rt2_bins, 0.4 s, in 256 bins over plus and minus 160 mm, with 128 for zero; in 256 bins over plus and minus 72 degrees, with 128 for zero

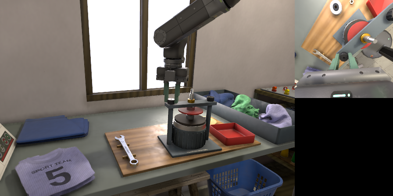R 584 193 210, 0 0 -100, -77 -64 0, 28. Base. Camera -19 618 423, 85 -45 -28, -47 -88 2

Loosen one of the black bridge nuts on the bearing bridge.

0 128 128 128 128 128 210 255 128 128 128
